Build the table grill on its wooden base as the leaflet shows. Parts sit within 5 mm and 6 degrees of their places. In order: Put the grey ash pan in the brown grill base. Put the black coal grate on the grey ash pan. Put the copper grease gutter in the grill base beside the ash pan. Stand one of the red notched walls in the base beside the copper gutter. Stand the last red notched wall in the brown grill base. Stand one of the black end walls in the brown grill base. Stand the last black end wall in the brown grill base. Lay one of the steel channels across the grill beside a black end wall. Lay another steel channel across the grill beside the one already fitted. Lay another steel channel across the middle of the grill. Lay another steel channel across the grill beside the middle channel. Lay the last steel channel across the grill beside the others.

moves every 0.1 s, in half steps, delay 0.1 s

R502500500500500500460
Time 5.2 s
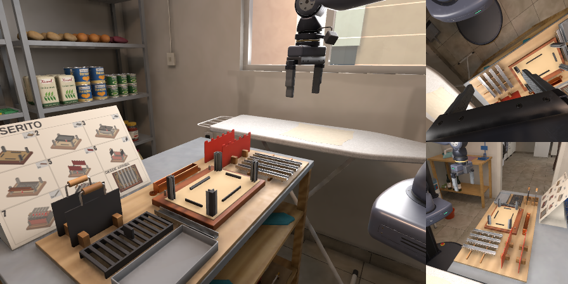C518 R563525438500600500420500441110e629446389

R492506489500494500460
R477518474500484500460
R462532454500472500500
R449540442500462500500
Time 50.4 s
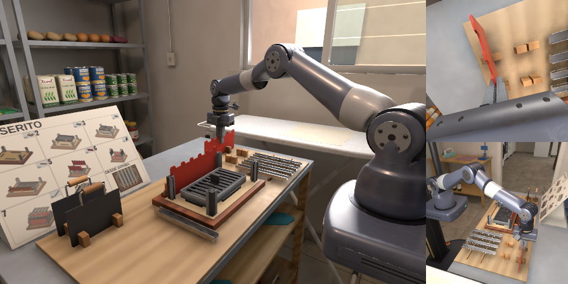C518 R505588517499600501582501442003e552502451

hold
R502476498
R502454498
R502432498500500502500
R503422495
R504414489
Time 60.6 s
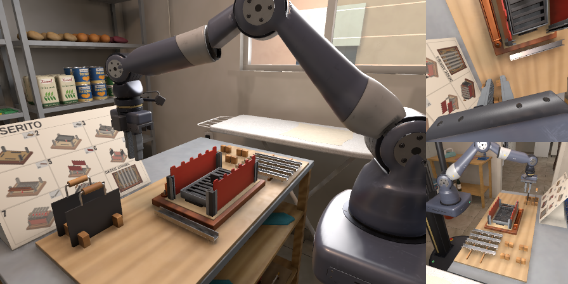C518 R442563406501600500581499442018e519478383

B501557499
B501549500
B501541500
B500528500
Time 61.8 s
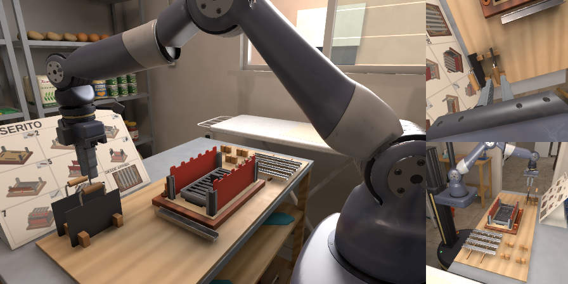C518 R427563386501600500581499442018e504478362

R504522499
R504532499500498500500
R502534500
R502530500
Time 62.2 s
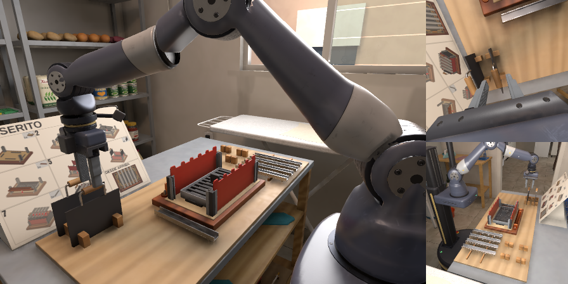C518 R427570385501600500582499442042e502480363

R502524500
R504518499
R502512500
hold
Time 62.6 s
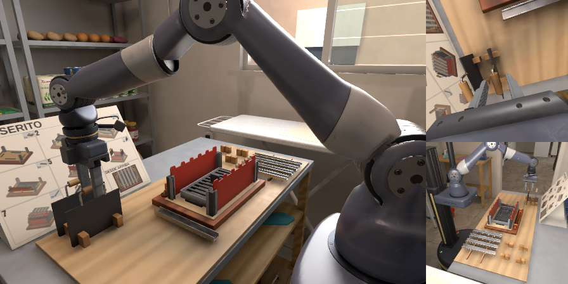C518 R427574385501600500582499442042e501481363

hold
hold
R504498501500500502460
R504498501500500502460
R504498499500500500460
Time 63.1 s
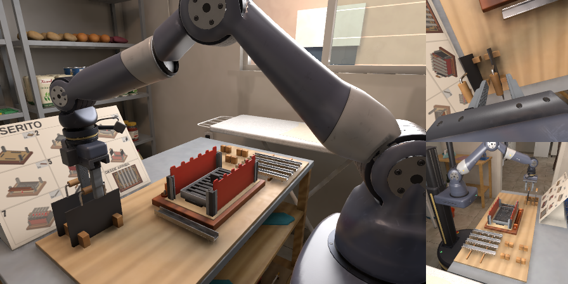C518 R427575385500600500582500442037e501481363

R502498500
hold
hold
hold
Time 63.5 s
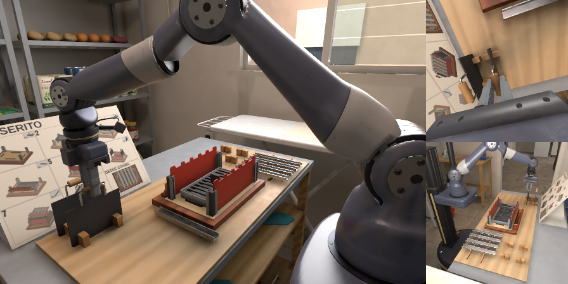C518 R427575385501600500582499442015e501481363

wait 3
R502482502
R502466502
R504448499
R508440501500504500500
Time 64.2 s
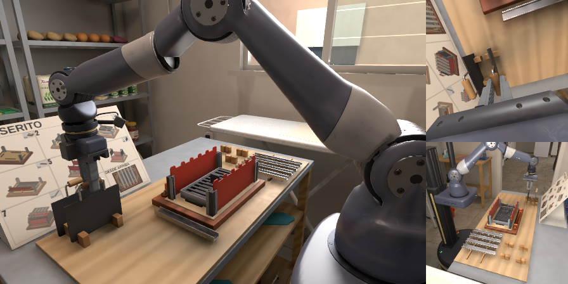C518 R427569385501600500582499442015e503479363

R524434508498518502500
R545436514498534502500
R564444519498548502500
R573452522498556502500
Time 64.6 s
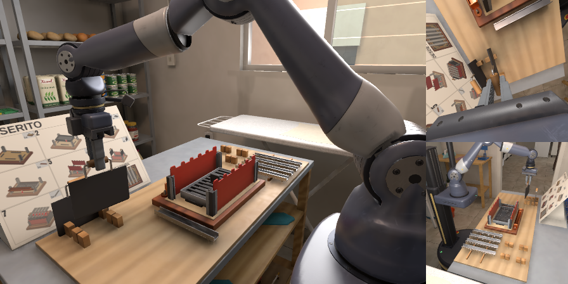C518 R436556388499600499566500425015e512470362

R577462525496560503500
R579468525496562501500
R577472525498560502500
R575474523498558502500
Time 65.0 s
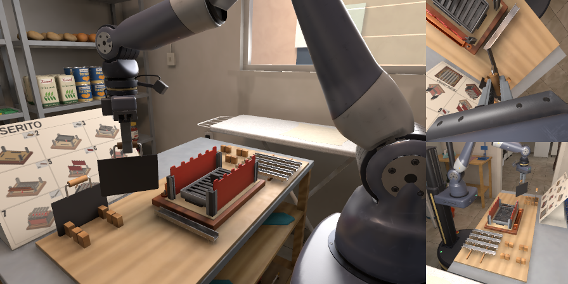C518 R452549394497600498525499403015e526460362

R577474525498560502500
R577474525500560502500
R577474525501564504500
R575474523501566504500
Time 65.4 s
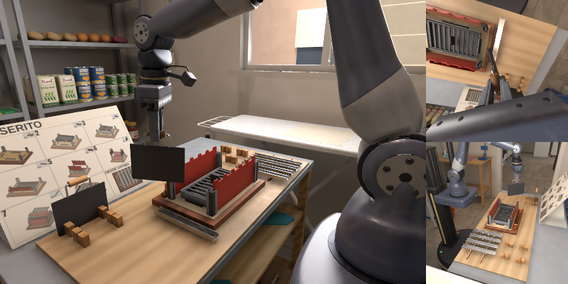C518 R469544399494600500478499402015e540453360

R571476522500564502500
R565480521500558502500
R547486516500532502500
R530490509500510500500
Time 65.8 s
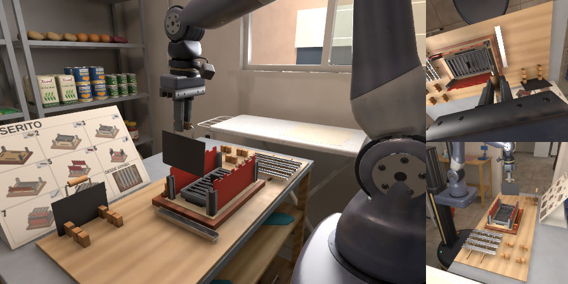C518 R482540404492600503443498418015e550449356

R513494504
R504496501
hold
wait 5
R500514500
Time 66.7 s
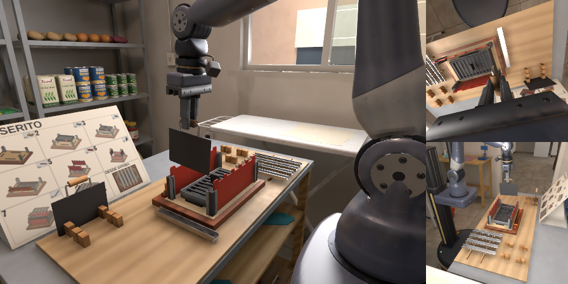C518 R483540404493600503442498418015e551449356

R500530500500500502500
R500536500
R502534500
R502528500
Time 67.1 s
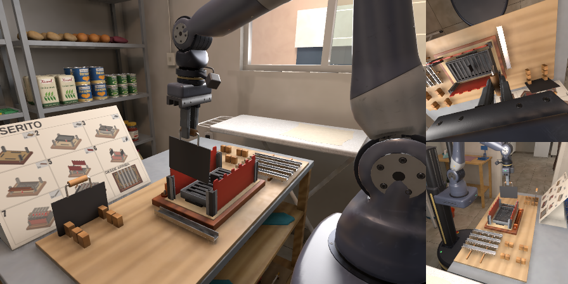C518 R483548404492600503442498418015e548450358

R502518500
R504512497
R506508497
R502508500497500496500
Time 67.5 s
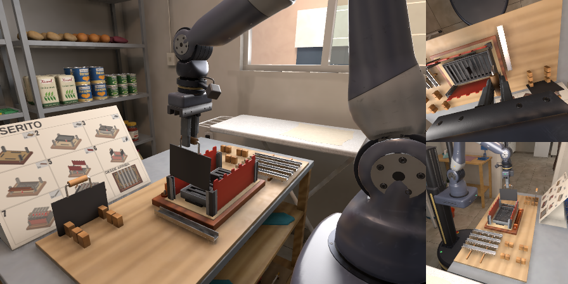C518 R483551404492600503442498418015e547450359

R497512505495500493500
R491524508494500491500
R491536508494500491500
R495546505
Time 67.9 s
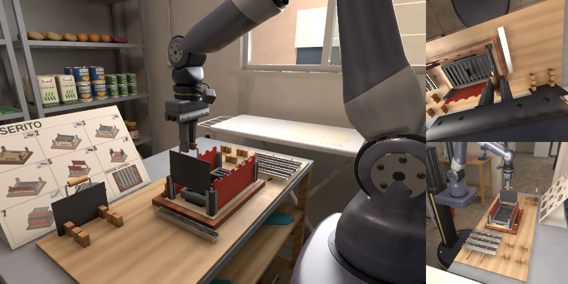C518 R482557405498600499442498418015e541453363

R500552502
R502544500
R502532500
R502518500
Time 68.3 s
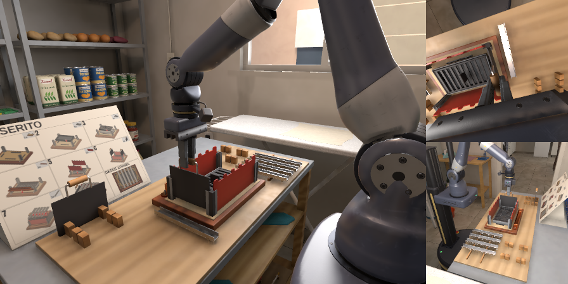C518 R481567405499600499442498418015e536456367

R502508500
hold
hold
R502498500
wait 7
R502498500500500500515
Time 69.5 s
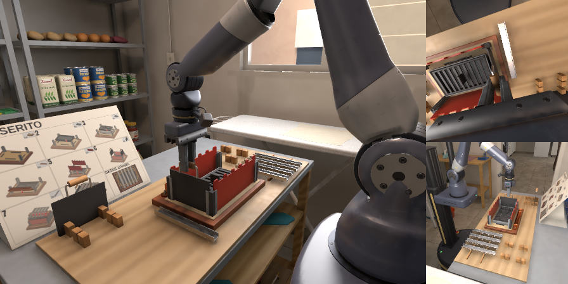C518 R481568405499600499442498418015e536457367

hold
hold
hold
hold
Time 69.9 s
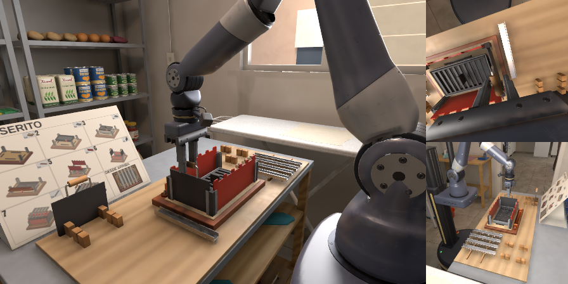C518 R481568405499600499442498418030e536456367

hold
R502466500
R496436499500504500500
R471436495500522500500
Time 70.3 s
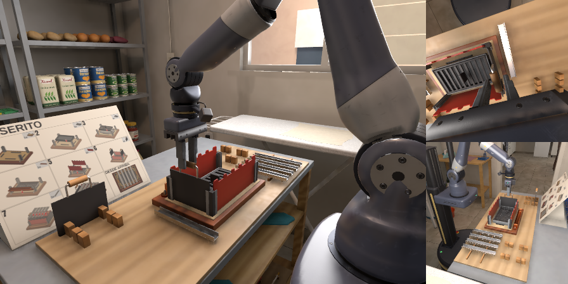C518 R481561405499600499441498419030e538455365

R444456492500540500500
R423476489500552500500
R414492486500558500500
R410504487500560500500
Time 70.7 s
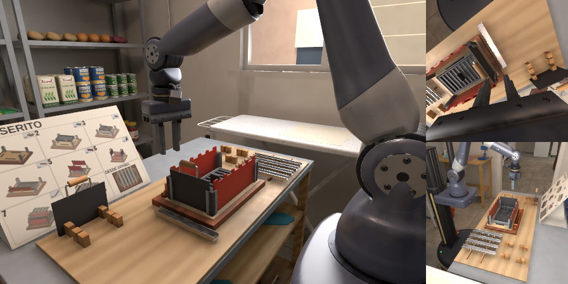C518 R465555403499600499416499445030e531458365

R410508487500560500500
R414512486500558500500
R414514486500560502500
R412514487500560502500
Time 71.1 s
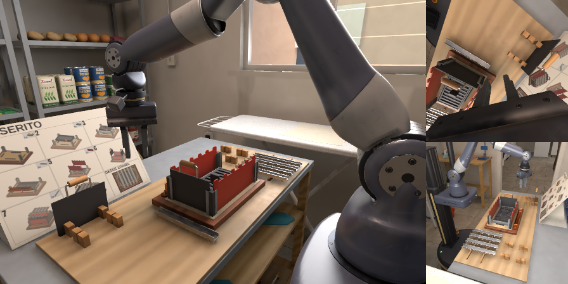C518 R445558400500600500401500488030e517467367

R412512487500560502500
R412512487500564500500
R414512486500566500500
R421512489500562502500
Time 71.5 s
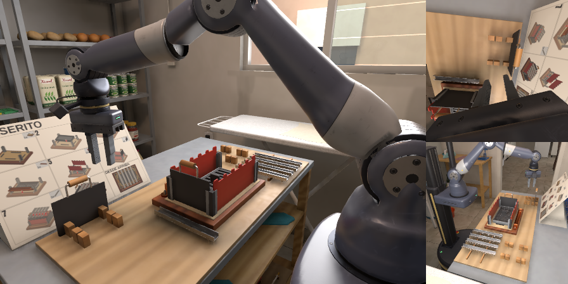C518 R426561397501600500406500535030e503481368

R429510490500556502500
R450506492500534502500
R469504495
hold
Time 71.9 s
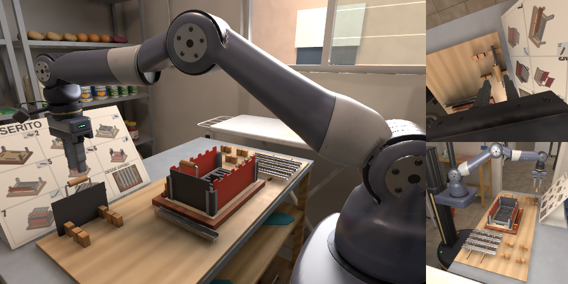C518 R414563395500600501419500558030e494494368

R498498500
hold
hold
R504510501500500500512
R504524499
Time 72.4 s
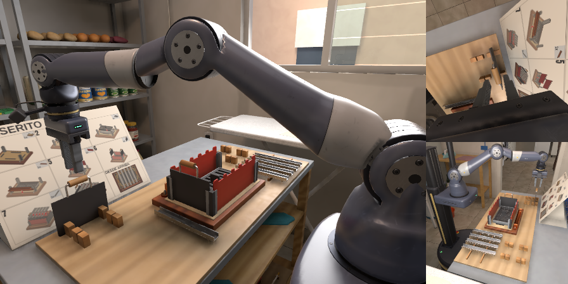C518 R413564395500600501419500558032e493495368

R504542499
R504548499
R504538501
R502516502
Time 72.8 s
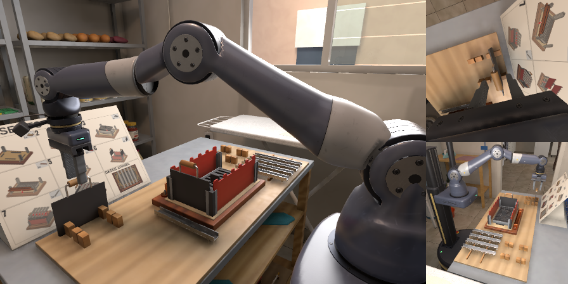C518 R414573395500600501419500558042e493497368

R502504500
R502500500
hold
hold
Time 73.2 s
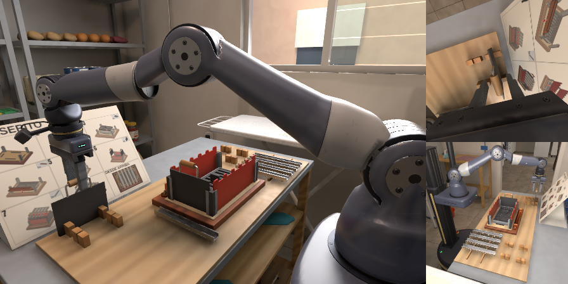C518 R414574395500600501419500558042e492498368

hold
hold
hold
R504498501
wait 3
R502496500498500500460
R502496500498500500460
R504498501500500500463
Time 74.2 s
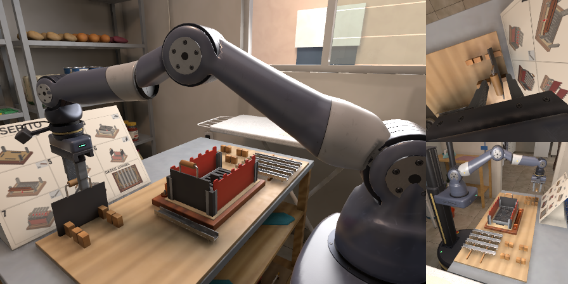C518 R414574395500600500419500558033e492498369

hold
R502498500
hold
hold
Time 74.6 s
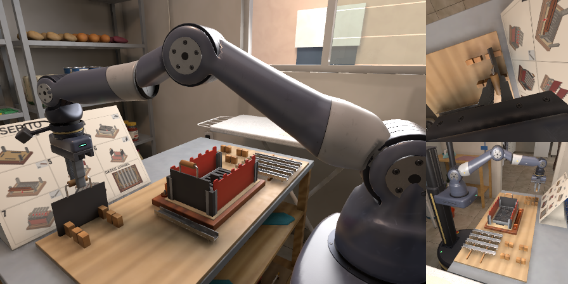C518 R414574395500600500419500558015e492498369

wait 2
R502478500
R502456500
R504436499
R506426501
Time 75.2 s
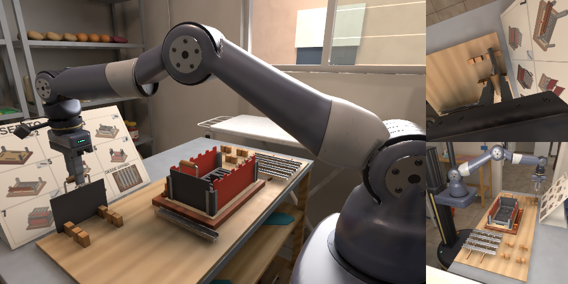C518 R414569395500600500419500558015e493495368

R513418506500496500500
R520416513500492500500
R536422520500486500500
R549428526502480500500
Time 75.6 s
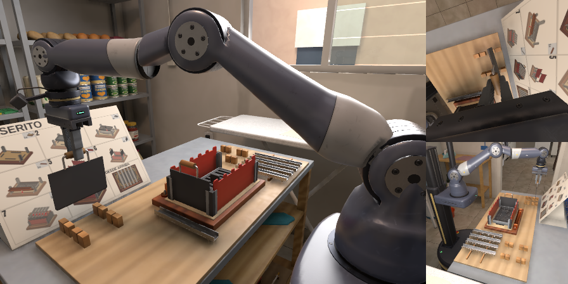C518 R417552397500600500416500554015e498489368

R565436533502474500500
R576450540502470500500
R585462546502466500500
R589472547502462498500
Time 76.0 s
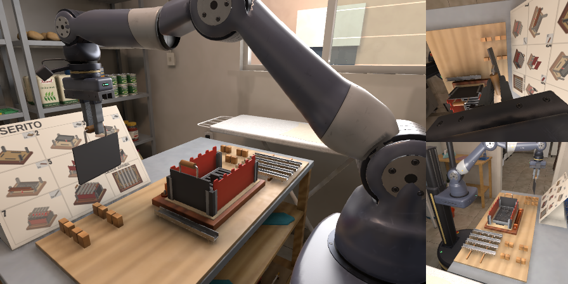C518 R431540405500600502407500536015e510474370

R594480551502460498500
R596484552502460498500
R596484550502462500500
R596484550502460500500
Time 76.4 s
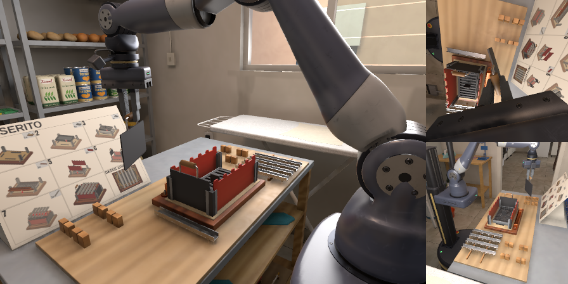C518 R451536416501600503400500506015e524464371

R596484552502460500500
R594484551504460499500
R594484549504460499500
R594484551502460500500
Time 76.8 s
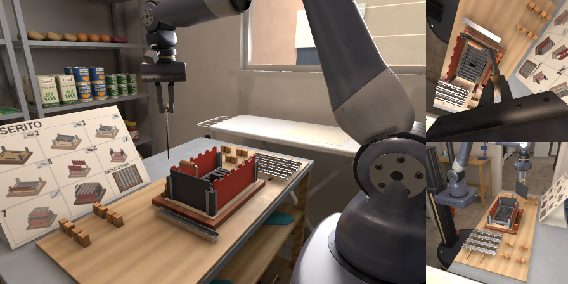C518 R472534427499600505403500476015e537457371

R592484551502460500500
R594484551504460499500
R594486549504460499500
R592490549502462500500
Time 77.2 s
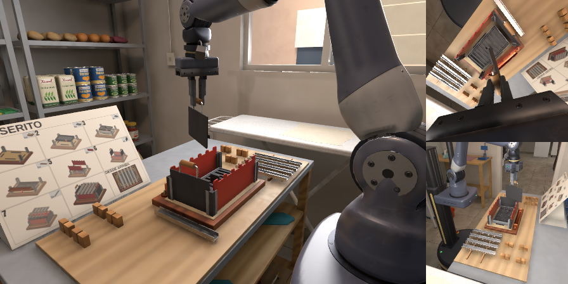C518 R492531439497600506415501448015e547454371

R592496549502460500500
R589506547502460500500
R578522541502466500500
R565536533502472500500
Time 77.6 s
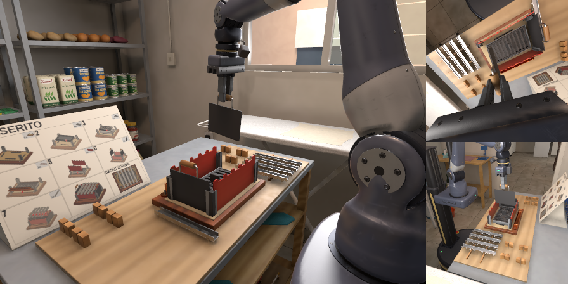C518 R511532450495600506434501425015e554453374

R538536520502484500500
R516528507
R504514499
hold
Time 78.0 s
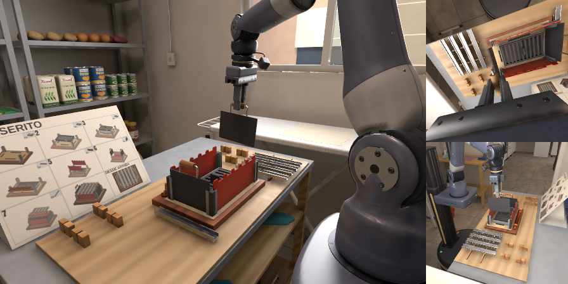C518 R518539454494600507441502419015e555454376

hold
hold
R500496500
R500498500
R500512498
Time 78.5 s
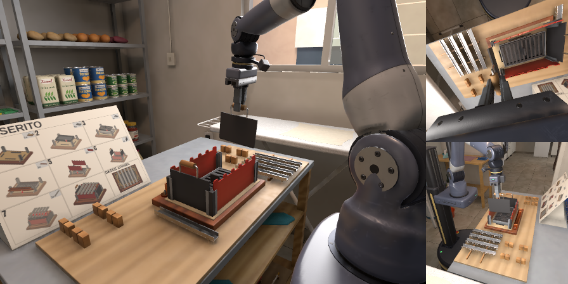C518 R518540454494600507441502419015e555454376

R497528496502498502500
R497534496
R500532498500500500500
R502528500
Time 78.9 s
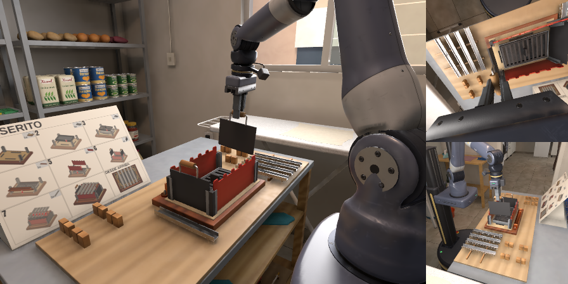C518 R518547453494600507442502419015e554455378

R502520498
R503512495
R505508495
R502508500497500496500
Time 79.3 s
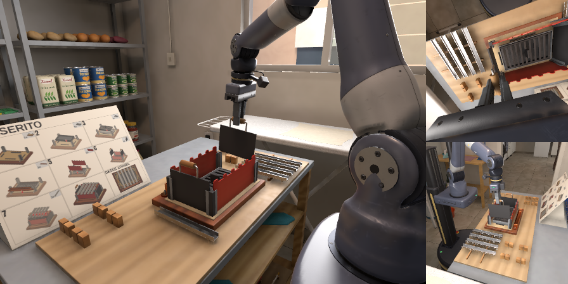C518 R518551453494600507442502419015e554455379

R495510505495500493500
R491524506494500491500
R491536506494500491500
R494546503
